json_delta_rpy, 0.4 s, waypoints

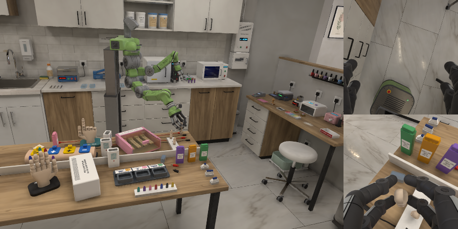R 472 -709 161, 48 -50 -72, -71 -70 1, 9, tips 19 -12 147, 18 13 147, -18 16 148, -18 -15 147. L 541 283 261, 27 2 -96, 45 -89 10, 126, tips 18 74 147, 18 -74 147, -18 -74 147, -18 74 147. Base. Camera 272 -2145 836, 8 92 -38, 100 -7 5

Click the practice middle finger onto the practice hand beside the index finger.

{"right": {"position": {"x": 37.1, "y": 107.8, "z": 50.0}, "rotation": {"roll": 0.3, "pitch": -0.2, "yaw": 38.3}, "index": {"index_x": 0.0, "index_y": -0.1, "index_z": 0.0}, "middle": {"middle_x": 0.0, "middle_y": -11.1, "middle_z": -4.1}, "ring": {"ring_x": 0.0, "ring_y": 10.0, "ring_z": -4.0}}, "left": {"position": {"x": 0.4, "y": -0.9, "z": -0.1}}, "base": {"forward": -0.4, "left": -0.1, "turn_left": 0.0}}
